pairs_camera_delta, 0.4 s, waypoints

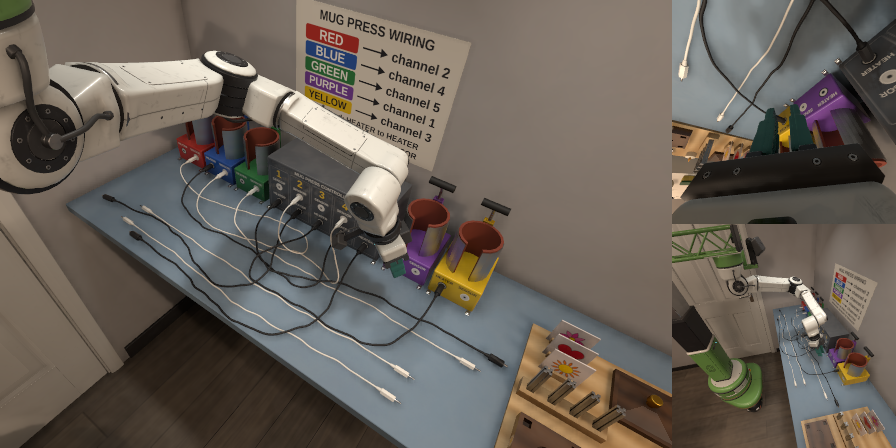R 128 90 808, 30 61 73, -28 -68 68, 20. Base. Camera 736, 8 -72 -69

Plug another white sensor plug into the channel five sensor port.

position x=+64 y=+53 z=-43 rotation rx=-2.4 ry=+19.2 rz=+20.3 | base forward=+0 left=+0 turn_left=+0.0
